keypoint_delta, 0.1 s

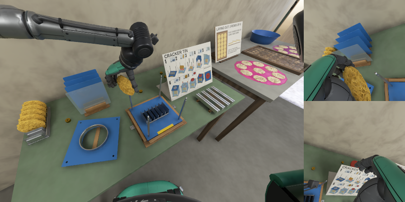R 73 -7 398, 0 100 0, -12 0 99, 96, tips 15 -12 123, 21 106 124, 4 106 125, -13 107 122, -28 104 102. L -111 293 355, -1 100 0, 87 1 -48, 92, tips 16 12 123, 21 -100 124, 4 -90 125, -12 -87 122, -27 -87 110. Base. Head -7 42. Camera 546, 1 74 67, 100 -1 0

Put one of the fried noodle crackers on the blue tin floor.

R500500500 L565497517480500495525502506t501489503i499517502m500500500r500500500l499497499 B500500500 E500499
